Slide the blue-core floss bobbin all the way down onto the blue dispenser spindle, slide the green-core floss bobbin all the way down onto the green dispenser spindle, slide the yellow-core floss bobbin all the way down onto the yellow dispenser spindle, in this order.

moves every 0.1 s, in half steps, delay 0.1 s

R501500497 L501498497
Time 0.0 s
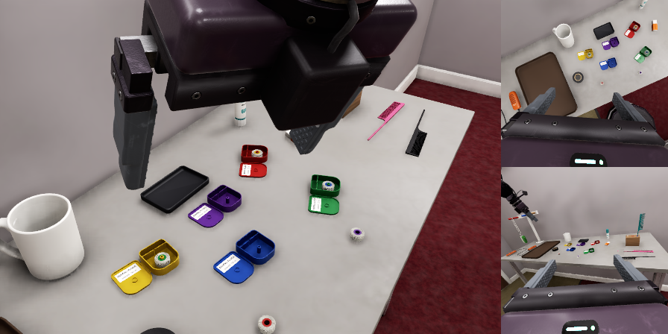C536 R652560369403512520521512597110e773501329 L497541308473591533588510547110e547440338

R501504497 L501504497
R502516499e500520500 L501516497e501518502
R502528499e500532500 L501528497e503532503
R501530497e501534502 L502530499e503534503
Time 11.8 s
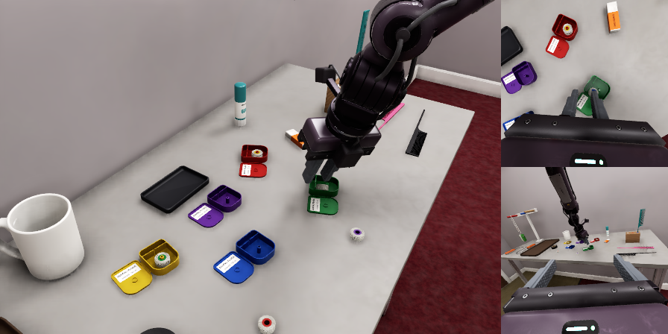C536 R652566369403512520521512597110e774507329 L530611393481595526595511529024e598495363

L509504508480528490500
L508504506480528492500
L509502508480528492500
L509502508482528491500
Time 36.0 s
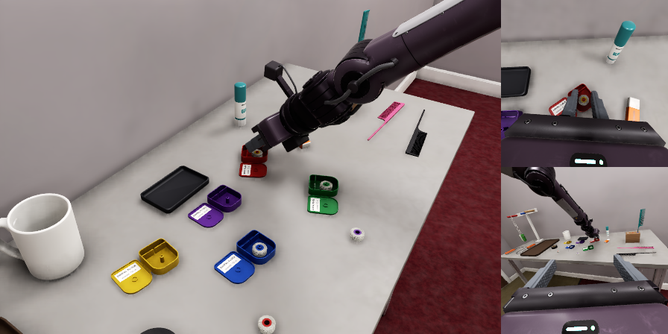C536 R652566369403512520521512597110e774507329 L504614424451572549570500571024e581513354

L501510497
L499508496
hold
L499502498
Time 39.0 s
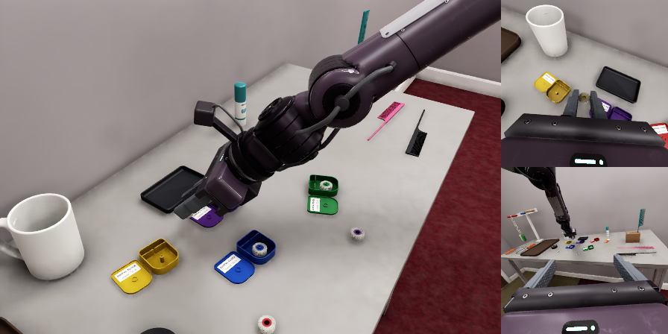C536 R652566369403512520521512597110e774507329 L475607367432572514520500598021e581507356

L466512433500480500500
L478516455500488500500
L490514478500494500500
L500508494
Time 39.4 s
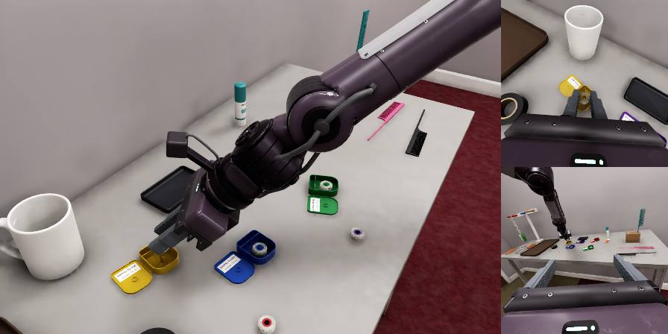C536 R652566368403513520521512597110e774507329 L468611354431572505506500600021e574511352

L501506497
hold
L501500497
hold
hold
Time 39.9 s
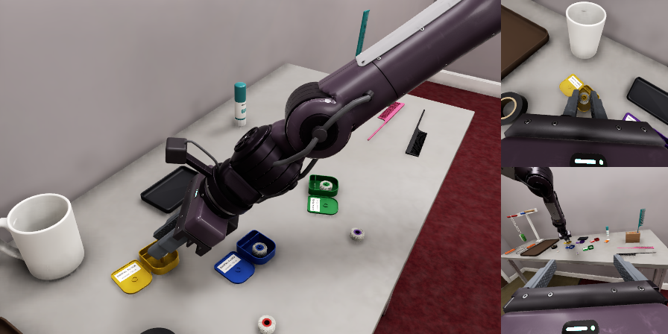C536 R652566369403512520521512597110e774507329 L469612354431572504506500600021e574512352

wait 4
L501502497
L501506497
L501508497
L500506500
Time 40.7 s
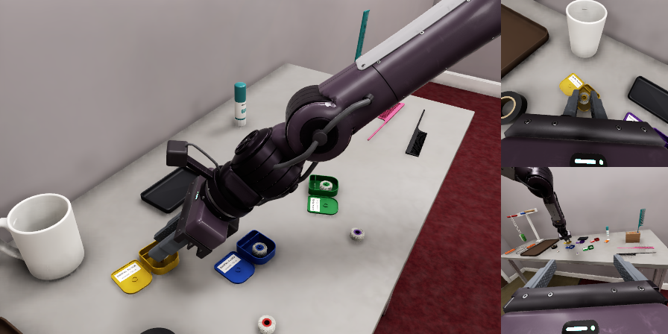C536 R652566369403512520521512597110e774507329 L469613354431572504506500600021e574512351

L500506500
L501508497e502514493
L501508497e506518492
L502506499e506514492
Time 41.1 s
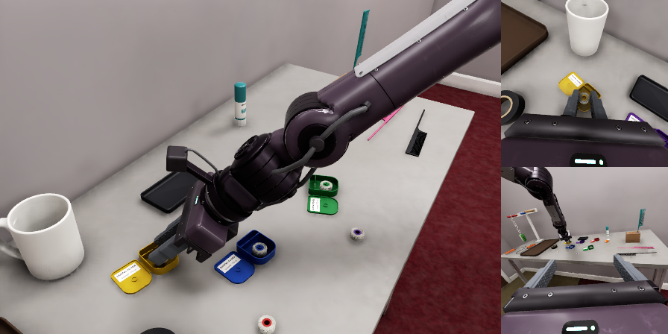C536 R652566369403512520521512597110e774507329 L469615354431572504506500600021e573514350

L502504499
hold
L499500498
hold
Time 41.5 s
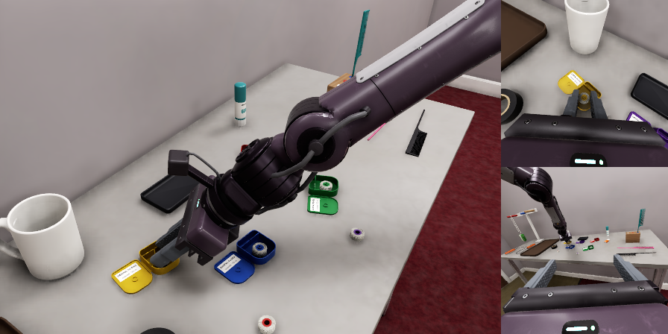C536 R652566369403512520521512597110e774507329 L469616354431572504506500600021e574516349

hold
hold
L501498497500500500503
hold
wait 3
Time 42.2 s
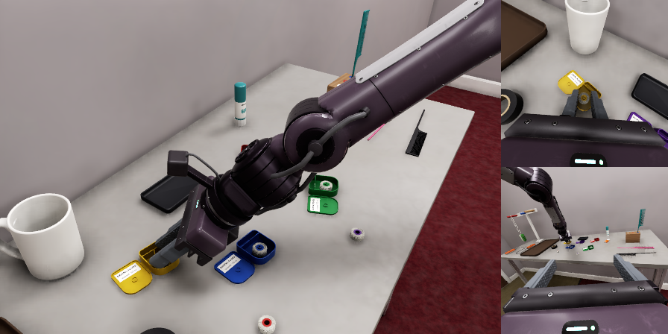C536 R652566369403512520521512597110e774507329 L469616354431572504506500600024e574516349

hold
L500494500
L500488500
L501482497
L503476497
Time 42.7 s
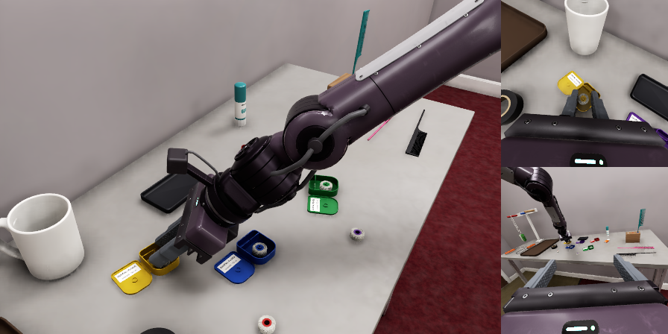C536 R652566369403512520521512597110e774507329 L468615354431572504506500600024e574516349

L514474497501500496500
L527470497499500492540
L545454495499500485540
L558438495500500481540
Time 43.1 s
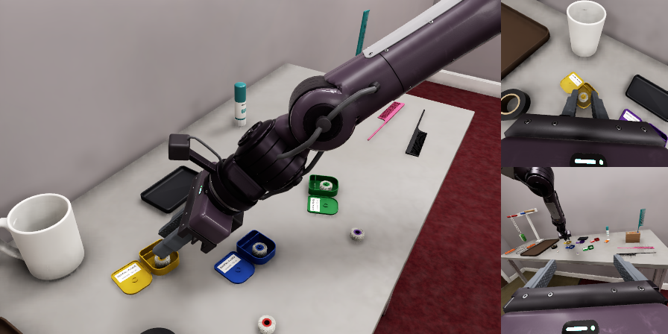C536 R652566369403512520521512597110e774507329 L471610354433574504506500600024e577511353

L549430496499500485540
L535434496499500490540
L516448497500500494540
L503468497499500496540
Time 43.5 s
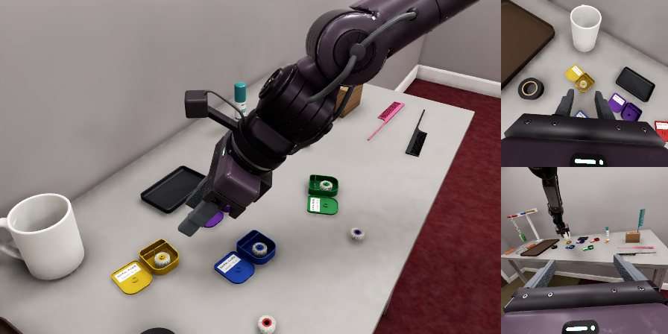C536 R652566369403512520521512597110e774507329 L482596354441581504507500600047e585499361

L499484496499500498540
L499494498500500500540
L501500497500500500540
L501500497500500500536
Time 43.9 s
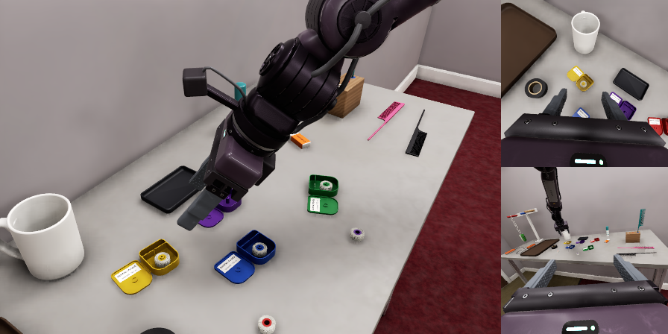C536 R652566369403512520521512597110e774507329 L482591353443582504507500600081e586496362

hold
hold
hold
hold
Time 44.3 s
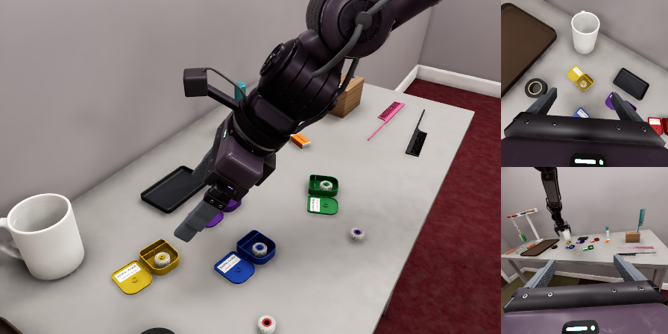C536 R652566369403512520521512597110e774507329 L482592353443582504507500600110e586496362

hold
hold
hold
hold
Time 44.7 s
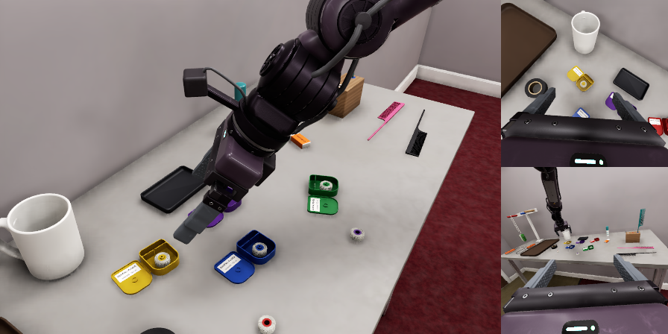C536 R652566369403512520521512597110e774507329 L482592353443582504507500600110e586496362

hold
hold
hold
hold
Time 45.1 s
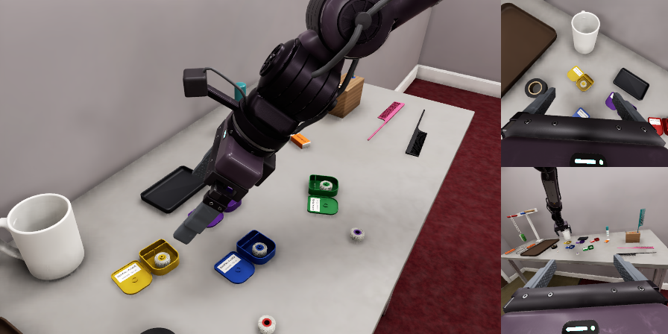C536 R652566369403512520521512597110e774507329 L482592353443582504507500600110e586496362

done
